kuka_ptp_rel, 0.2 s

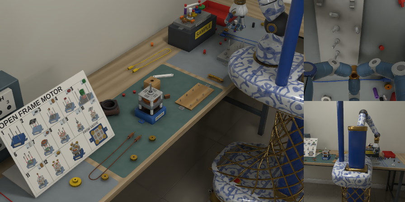R joints 2 31 -41 125 36 36 -42, 359 -220 119, 1 1 -100, 90 -44 0, 10, tips 0 -13 132, 11 6 131, -12 7 132. Torso joints 580. Base. Camera -580 1676 1257, 49 -62 -61, -79 -62 0

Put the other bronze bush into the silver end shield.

PTP_REL {A1 -0.03, A2 -0.10, A3 -0.03, A4 0.11, A5 -0.02, A6 -0.06, A7 -0.01}
GRIP(0.0)
SET_base({forward -1.4, left 9.2, turn_left 0.00})
